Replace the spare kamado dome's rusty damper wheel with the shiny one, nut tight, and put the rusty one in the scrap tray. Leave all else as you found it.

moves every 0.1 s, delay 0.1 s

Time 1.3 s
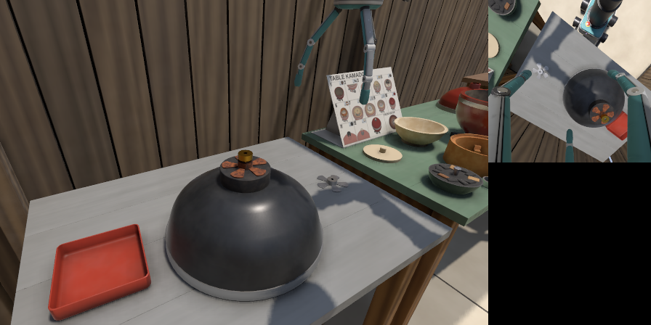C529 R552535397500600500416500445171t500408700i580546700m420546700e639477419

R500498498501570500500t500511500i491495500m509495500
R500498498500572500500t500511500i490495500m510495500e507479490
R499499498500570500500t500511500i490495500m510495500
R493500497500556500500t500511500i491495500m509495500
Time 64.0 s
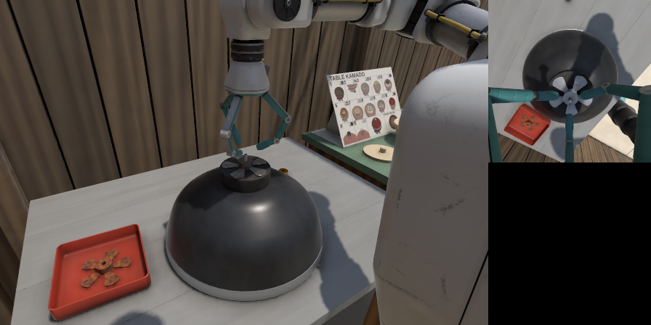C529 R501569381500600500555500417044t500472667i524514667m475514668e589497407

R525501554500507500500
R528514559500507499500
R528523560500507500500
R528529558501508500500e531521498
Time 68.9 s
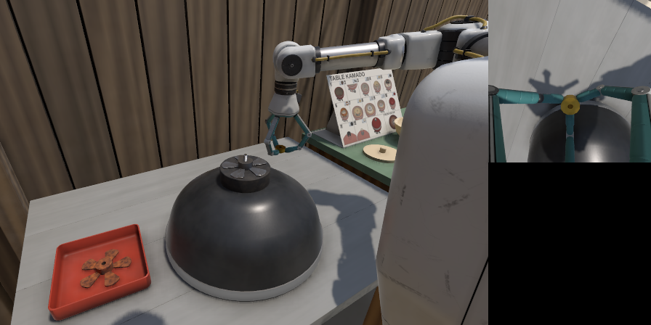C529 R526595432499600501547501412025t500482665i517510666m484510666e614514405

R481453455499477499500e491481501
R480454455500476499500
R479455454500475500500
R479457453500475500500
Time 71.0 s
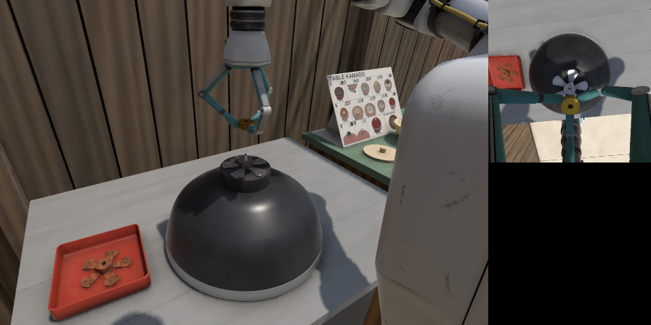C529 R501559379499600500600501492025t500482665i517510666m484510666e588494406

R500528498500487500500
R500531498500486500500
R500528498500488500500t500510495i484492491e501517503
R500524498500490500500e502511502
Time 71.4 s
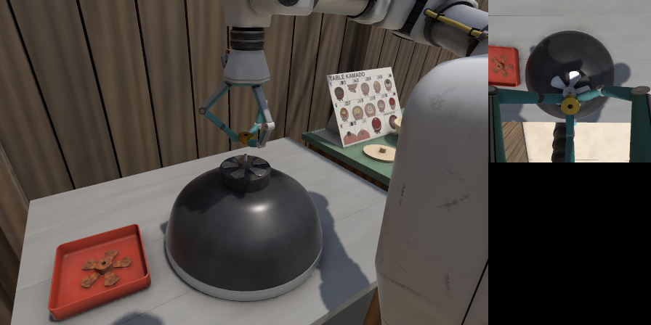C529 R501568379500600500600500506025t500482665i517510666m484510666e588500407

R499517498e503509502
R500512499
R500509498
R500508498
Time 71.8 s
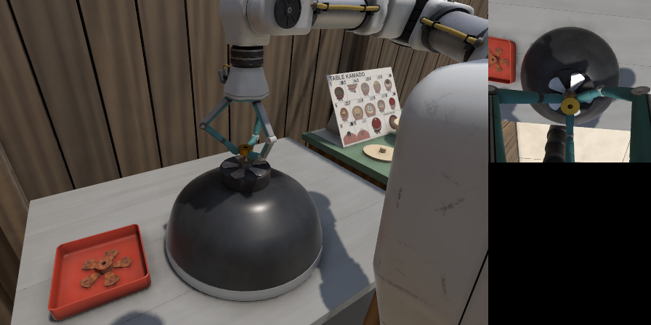C529 R501573379500600500599500511025t500482665i517510666m484510666e588502408

hold
hold
hold
hold
R500500499500523500500
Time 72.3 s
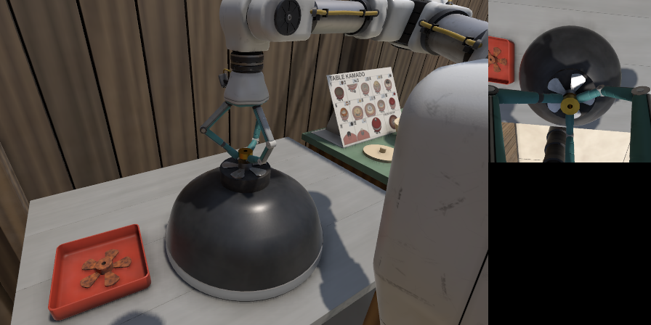C529 R501575379499600500599501511025t500482666i517510666m484510666e588503408

R500500499500546500500e502496499
R500500499500565500500
R500500498500572500500t500511495m515490491
R500500498500574500500e501492498
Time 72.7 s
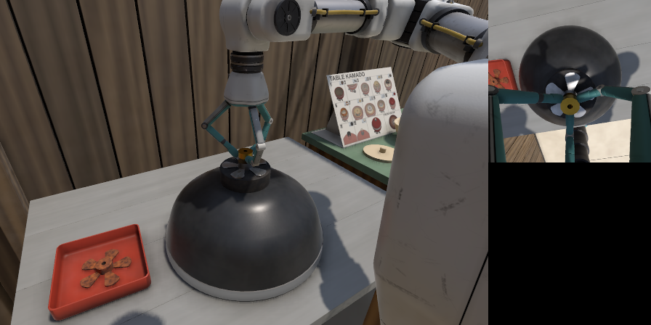C529 R501575379499600500596500473025t500482665i517510666m484510666e588502408

R500500498500574500500
R500500498500574500500
R500500498500574500500e501492498
R500500498500575500500
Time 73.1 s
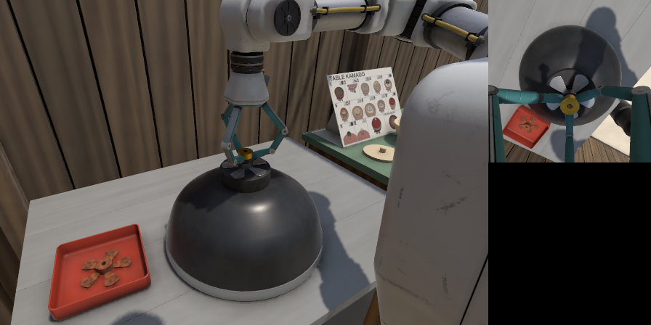C529 R501575379499600500546500411025t500481666i517509665m484509666e588500407

R499500498500575500500
R499500498500575500500e500492498
R499500498500575500500
R499500498500575499500e500489498
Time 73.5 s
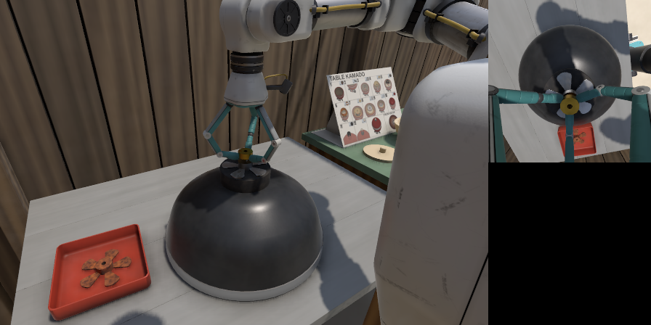C529 R501575379500600500466500406025t500481666i517509665m484509666e588497407

R499500498500575500500i485492493m515491491
R499500498500575500500
R499500498500574500500
R499500498500574500500e500490497
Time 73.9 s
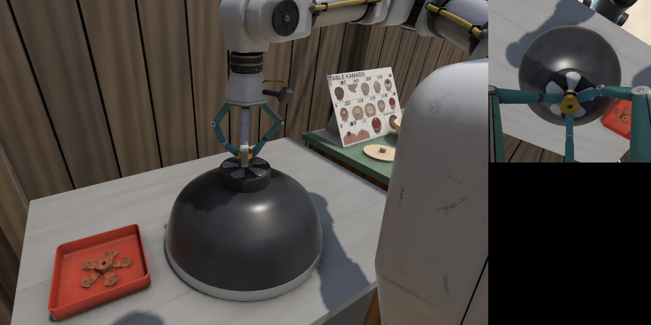C529 R501575379500600500407500462025t500481666i517509665m484509666e588493406

R499500498500575500500
R499500498500575500500e501487496
R499500498500575500500
R499500498500575500500
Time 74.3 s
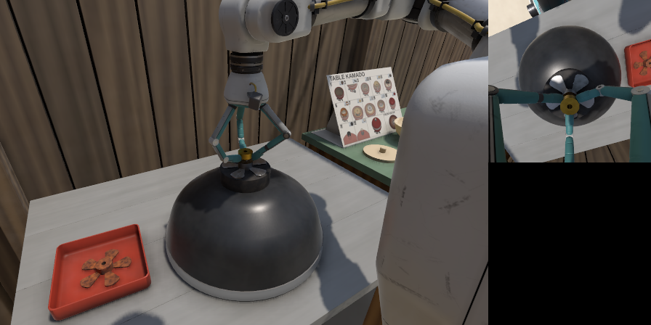C529 R501575379500600500414500552025t500481666i517509665m484509666e588489404

R499500498500575500500e501489496
R499500498500575500500
R499500498500574500500
R499500498500574500500e502489496
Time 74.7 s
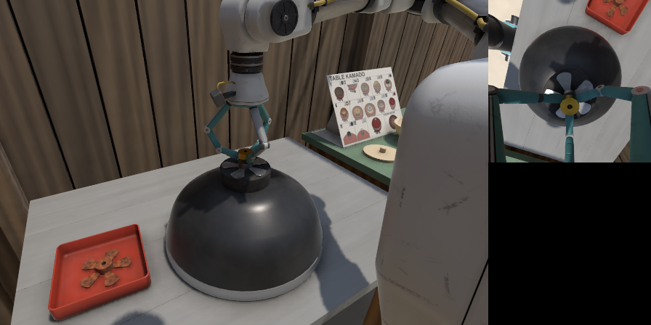C529 R501575379500600499480501598025t500482666i517509665m484509666e587485403

R499500498500571500500t500509496i489494495m512493494
R499500499501554500500t500503499i496498499m504497499
R499500499501529500500t500499500i500500501m500500501
R499500499500492500500t500498500i501500500m499500500
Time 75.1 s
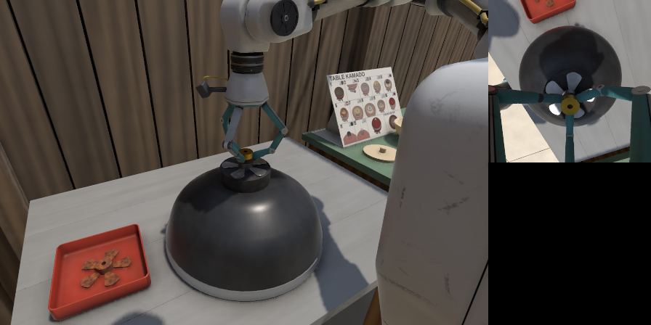C529 R501575379500600499545501589025t500481666i517510666m484510666e587482402

R499500499500460500500t500498500i501501500m499500500e502508503
R499500499500438500500t500498500i501501500m499501500
R499499499500429500500t500497500i502501500m498501500
R500498498500426500500m499501499e503514505
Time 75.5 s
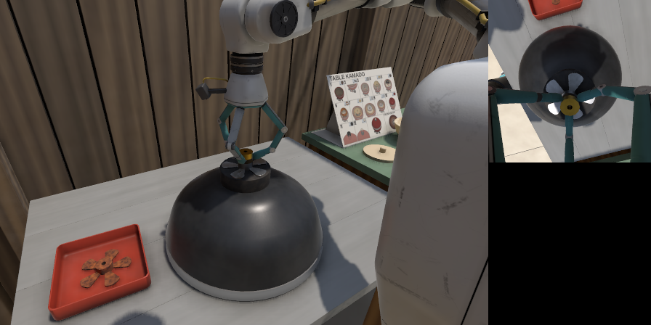C529 R501575379500600499512501599031t500478666i519511666m481511667e587485403

R500498499501426500500t500499500
R500498499501426500500e503512504
R500499499501426500500m499501500
R500499499500425500500t500499501m499501501e502510503
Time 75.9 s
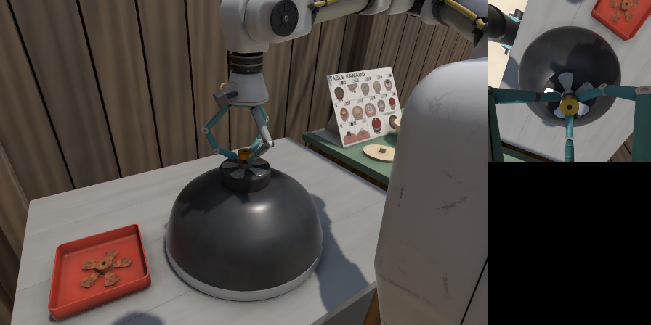C529 R501575379500600500435500576034t500477666i521512667m480511666e588489404

R500499499500425499500i501501500
R500498498500425500500i501501501m499500501
R500499498500426500500
R500499499500426500500m500500501e502513503
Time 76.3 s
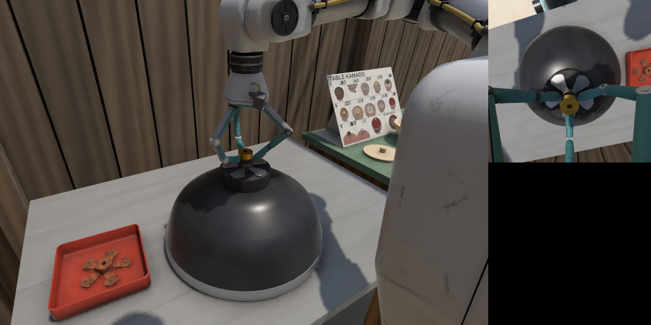C529 R501575379500600500401500514036t500476667i521512667m479512667e588491405

R500499499500426500500
R500498499500425500500e502509502
R500498499501425500500
R500499499501425500500
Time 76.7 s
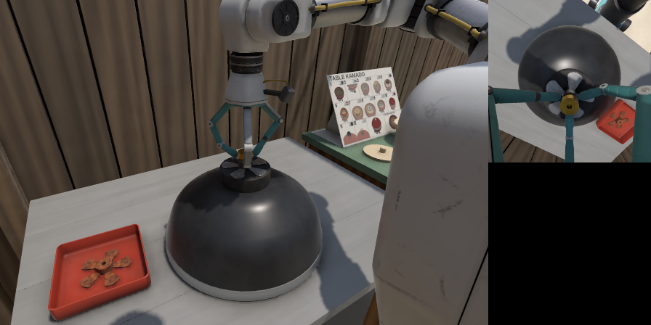C529 R501575379500600500423500437036t500476667i522513667m479512668e588495406

R500499498500425500500e502509502
R499499498500425500500
R500499499500426500500
R500499498500426500500e502510502
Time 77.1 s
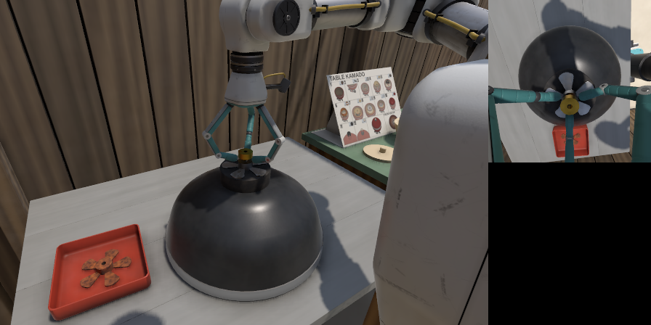C529 R501575379500600500495500400036t500476667i522513667m479512668e588498407

R500499499501426500500
R500499499501425500500
R500498498500425500500e503510502
R500498499500425500500
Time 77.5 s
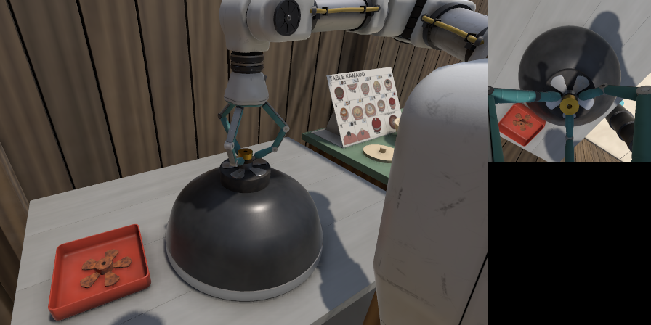C529 R501575379500600500570500429036t500476667i522513667m479512668e588501407

R500499499500429500500t500502500i498499500m503499500e502508501
R500499499500447500500t500504500i496498500m504498500
R499499498500468500500t500504500i496498500m504497500
R499499498500485500500t500504500i496497500m504498500
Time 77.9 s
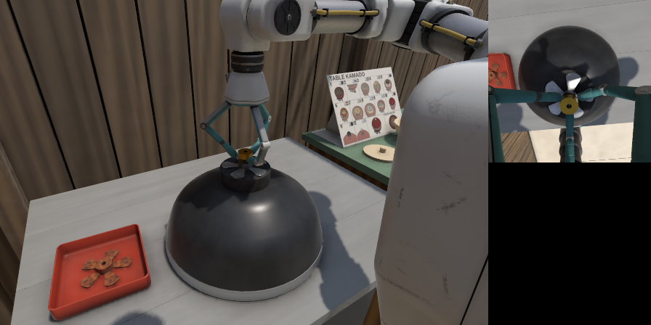C529 R501575379500600500600500498032t500478667i520512667m481511668e588503408

Rt500502499i498498499m503498498
Rt500506496i493496496m508496495
Rt500509494i489494493m512493492
Rm512494494
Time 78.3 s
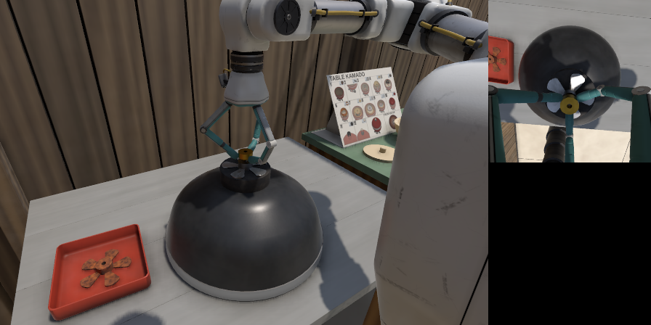C529 R501575379500600500599500511027t500480666i517510667m483510667e588504408

hold
R500498499500513500500i491494495
R500498499500535500500
R500498499500555500500e504493499
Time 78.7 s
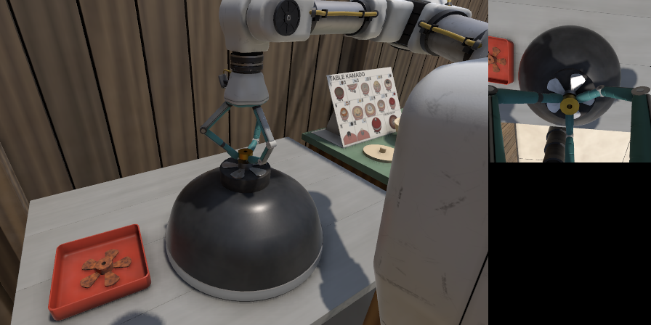C529 R501575379500600500600500505026t500481666i517509666m484510666e588504408

R500498499501568500500
R500498499501572500500
R500498499500574500500t500508496i489495495m511492494e502491498
R500498499500575500500t500510495i487494494m512491493
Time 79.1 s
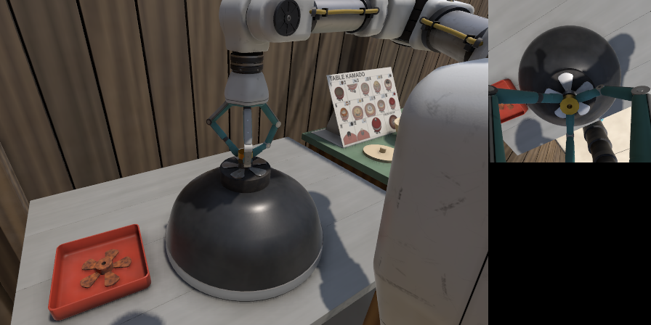C529 R501575379500600500584500446026t500481666i517509666m484510667e588501407

R500498499500575500500t500511494i486493492m514490491
R500498499500575500500t500510495i488494494m513492493e501493498
R500498499500575500500t500511494i486493492m514491491
R500498499500575500500t500512494i485492492m515491491e503490498
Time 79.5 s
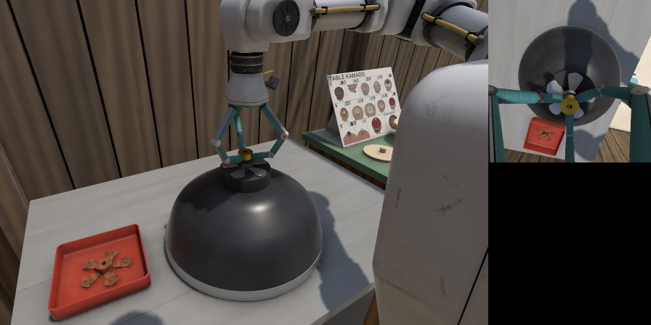C529 R501575379500600500517500401025t500481666i517509666m484510666e588499407

R500498499500575500500m515490491
R500498499500574500500
R500498498500574500500t500511494e502489498
R500498498500575500500
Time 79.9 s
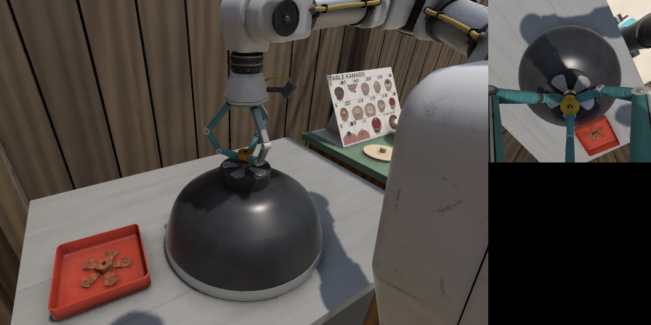C529 R501575379500600500439500421025t500482666i517510666m484510666e588496406

R500498498500575500500t500510495i486493493m513491493
R500498499500575500500t500511494i485493492m515490491e501490497
R500498499500575500500
R500498499500575500500
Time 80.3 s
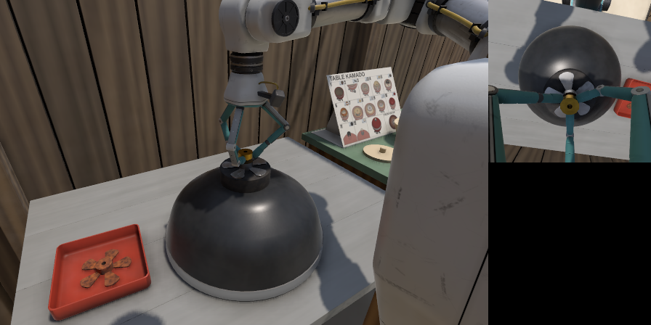C529 R501575379500600500400500502025t500481666i517510666m484510666e588491405

R500498499500575500500e501488496
R500498499500574500500
R500498499500574500500
R500498499500575500500
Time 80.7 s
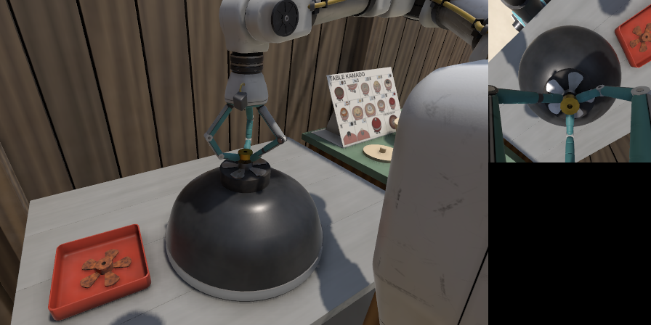C529 R501575379500600500427500568025t500481666i517510666m484510666e588488404

R500498499500575500500e501489496
R500498499500575500500
R500498499500575500500
R500498499500563500500t500506497i492496496m508495496e502489496
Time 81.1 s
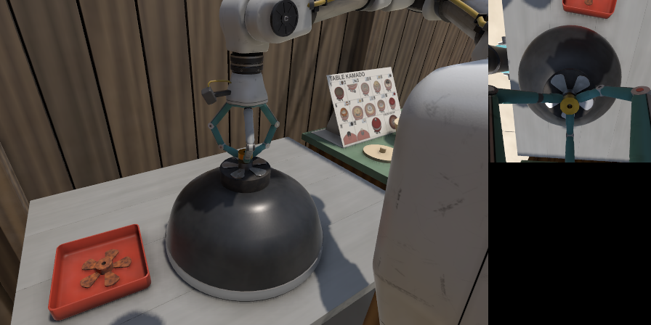C529 R501575379500600500511500599025t500481666i517510666m484510666e588484403

R500498499500543500500t500501500i500500501m501500500
R500498499500510500500t500499500i500501500m499500500
R500498499500475500500t500499500i501501500m499501500
R500499499500448500500t500498499i501501499m499500499e503510504
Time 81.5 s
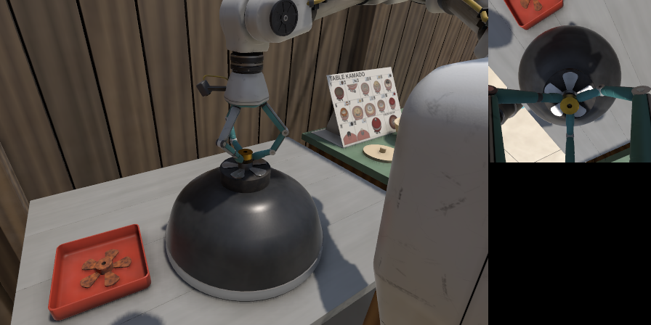C529 R501575379500600500552500585028t500480666i518510667m483511667e587482402

R500499499500433500500t500498499i502501499m498501499
R500499498500427500500
R500499498500426500500t500499500m499501500e501515505
R499499498500426500500t500499501i501501501m498501501
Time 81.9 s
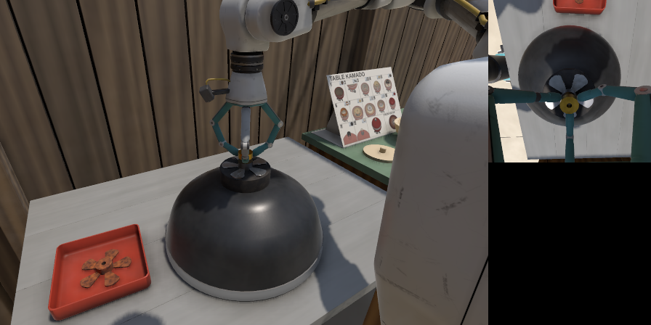C529 R501575379500600500492500600032t500477666i520511666m481511666e588485403

R499499498500426500500i501501501
R499499498500425500500t500499501e501513504
R500499499500425500500t500499501
R500498499500425500500e503510503
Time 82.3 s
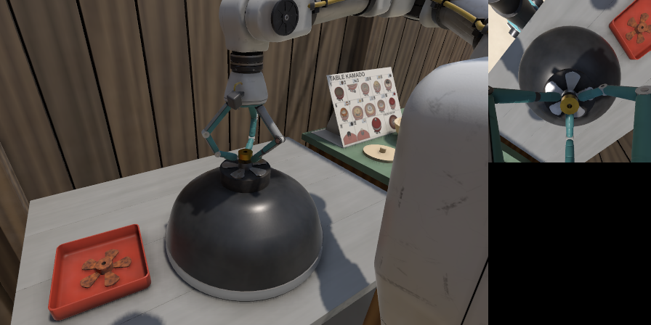C529 R501575379500600500421500561035t500476667i521512667m479512667e588490405

R500498498500425500500
R500499498500425500500
R500499499501426500500e502511503
R500500499501426500500
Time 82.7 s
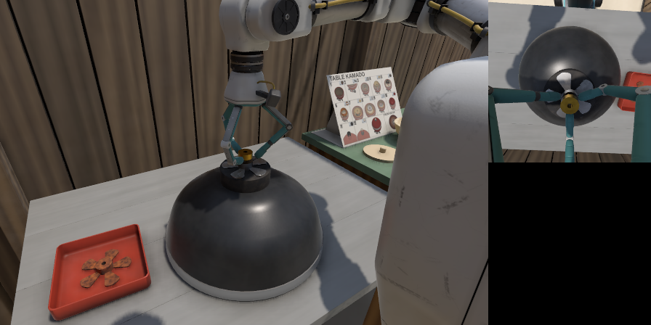C529 R501575379500600500402500483036t500475667i521512667m479512667e588493406

R500499499501426500500e501510502
R500499498500425500500
R499499498500425500500e502509502
R499499499500425500500
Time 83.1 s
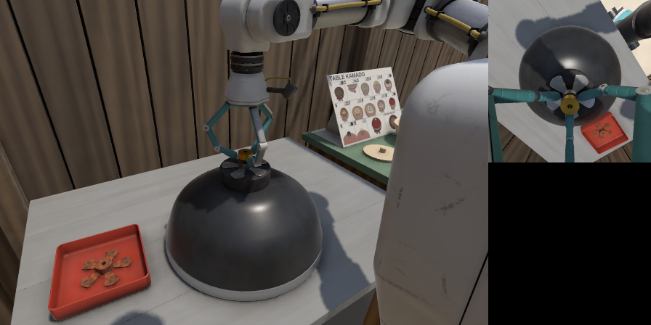C529 R501575379500600500446500416036t500475667i521512667m479512667e588496406

R500499499500425500500
R500498499500426500500e502511502
R500498498501426500500
R500499498501426500500e503508502
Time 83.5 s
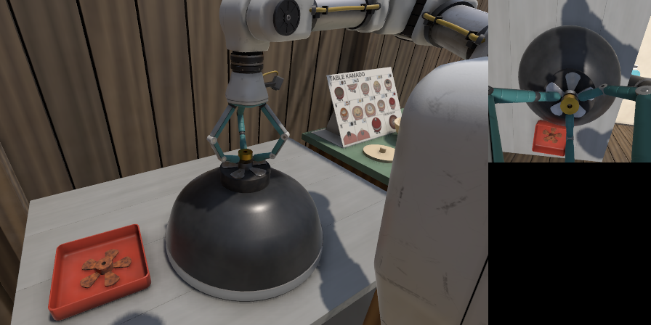C529 R501575379500600500526500403036t500475667i521512667m479512667e588499407

R500499498501425500500
R500499499500425500500
R500499499500425500500e502509501
R499499499500437500500t500505500i496498500m504497500
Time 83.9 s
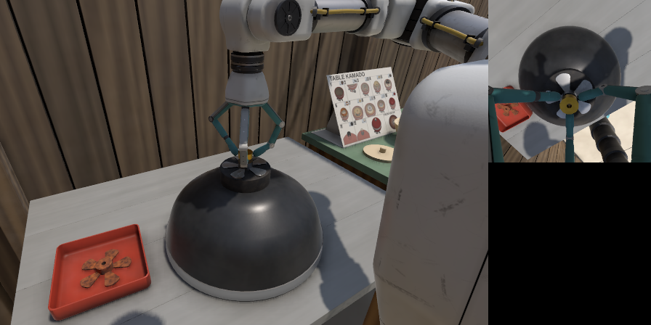C529 R501575379500600500589500454036t500475667i521512667m479512667e588502408

R499499498500457500500
R499499498500478500500t500505500i496498500
R500499499500491500500t500501499i499499499m502499499
Rt500506496i494495496m508496496
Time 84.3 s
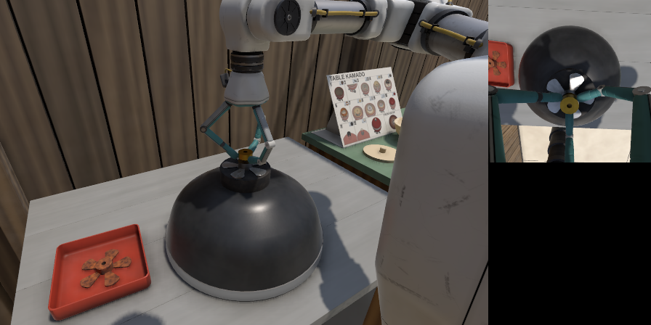C529 R501575379500600500600500508029t500479668i518511667m482510667e588504408

Rt500511493i488492493m513493492
Rt500512493i487492493m515493492
Ri487492493m514493492
R500498498500504500500
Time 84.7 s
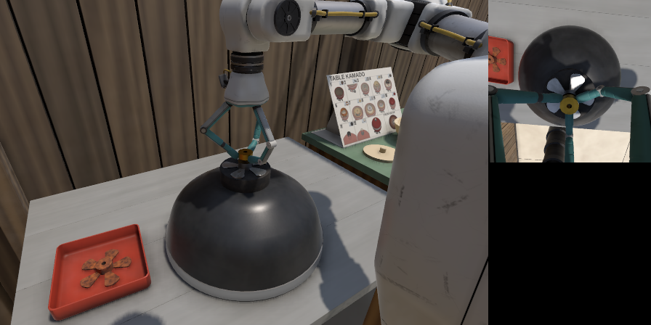C529 R501575379500600500599500511025t500481666i516510666m483509666e588504408

R500498498500523500500
R500498498500545500500e503493499
R500498499500563500500t500509495i489494494m511494494
R500498499500571500500t500508496i490495495m509494495
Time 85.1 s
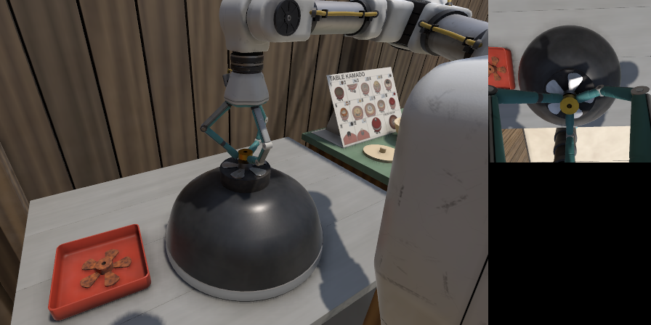C529 R501575379500600500600500491025t500481666i516509666m484510666e588503408

R500498499500573500500
R500498499500574500500e501492498
R500498499500575500500t500510495i489494494m512493494
R500498499500575500500t500509496i490494495m511493494
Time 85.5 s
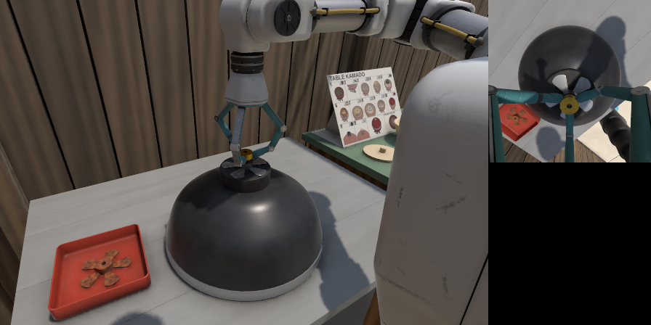C529 R501575379500600500555500417025t500481666i516509666m483510666e588500407

R500498499500575500500t500510495i488494494m513492493e500490497
R500498499500575500500t500511494i486493492m514491492
R500498499500575500500t500512494i485492492m515491492
R500498499500575500500e502491498
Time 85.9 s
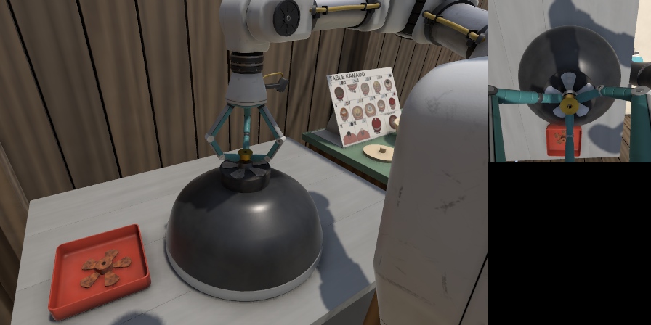C529 R501575379500600500486500401025t500481666i516510666m483510666e588498407

R500498499500575500500
R500498499500574500500
R500498499500574500500e502489497
R500498499500575500500
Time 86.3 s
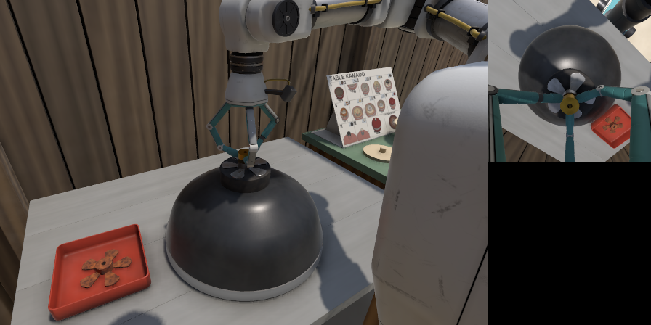C529 R501575379500600500412500452025t500481666i516510666m484510666e588494406

R500498499500575500500
R500498499500575500500e501490497
R500498499500575500500
R500498499500575500500
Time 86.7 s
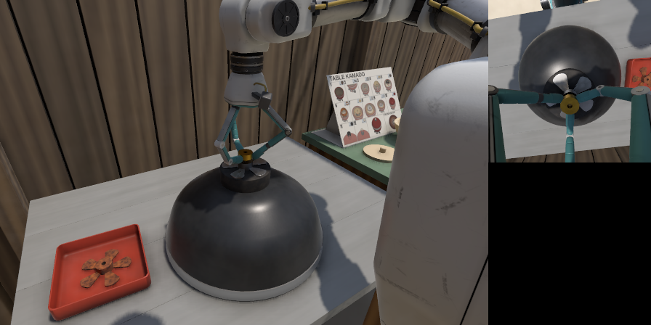C529 R501575379500600500403500523025t500481666i517510666m484510666e588491405

R500498499500575500500e501488496
R500498499500574500500
R500498499500574500500
R500498499500575500500e503488496
